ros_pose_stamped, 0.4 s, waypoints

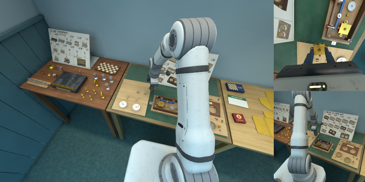R 559 175 99, 0 0 -100, -97 -23 0, 37. Base. Camera -3 166 764, 60 13 -79, 21 -98 0
pose: {position: {x: 0.5595, y: 0.1750, z: 0.0995}, orientation: {x: -0.785, y: 0.619, z: 0.002, w: 0.002}}
gripper: {position: 0.0371}
base: {forward: 0.0000, left: 0.0000, turn_left: 0.000}

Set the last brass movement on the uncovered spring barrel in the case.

pose: {position: {x: 0.5268, y: 0.1134, z: 0.0997}, orientation: {x: -0.525, y: 0.851, z: 0.001, w: -0.002}}
gripper: {position: 0.0301}
base: {forward: -0.0005, left: 0.0000, turn_left: 0.000}
